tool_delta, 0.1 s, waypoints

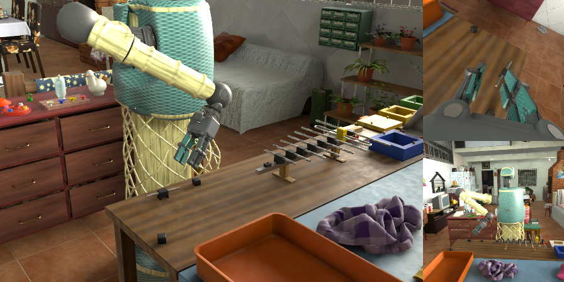R -75 583 1317, -42 73 -54, -77 2 63, 42. Base. Camera 706, 0 37 93, 100 0 0

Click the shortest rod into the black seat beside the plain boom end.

R529543563472498527500 B500500500
